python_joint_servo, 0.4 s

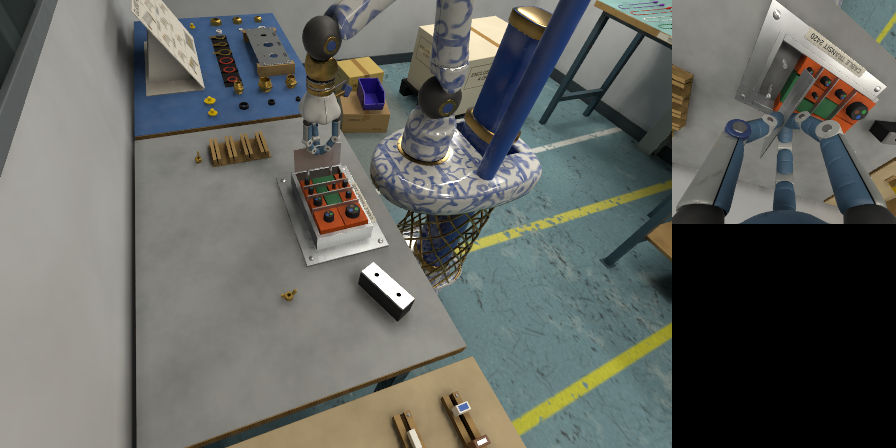R joints 6 5 16 115 0 60 -79, 418 66 161, 1 2 -100, 0 100 2, 0, tips 0 -9 147, 6 4 146, -5 5 146. Torso joints 529. Base. Camera 641 720 705, -26 -59 -77, -94 33 7
arm.servo_j([0.102, 0.080, 0.287, 2.013, -0.007, 1.042, -1.385])
arm.gripper.move(0.000)
arm.move_thumb(0.000, -0.009, 0.147)
arm.move_index(0.006, 0.004, 0.146)
arm.move_middle(-0.005, 0.005, 0.146)
torso.move(0.529)
base.move(0.000, 0.000, 0.000)

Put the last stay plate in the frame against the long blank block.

arm.servo_j([0.088, 0.071, 0.293, 2.040, -0.039, 1.015, -1.350])
arm.gripper.move(0.002)
arm.move_thumb(0.000, 0.006, 0.139)
arm.move_index(-0.009, -0.006, 0.136)
arm.move_middle(0.009, -0.005, 0.135)
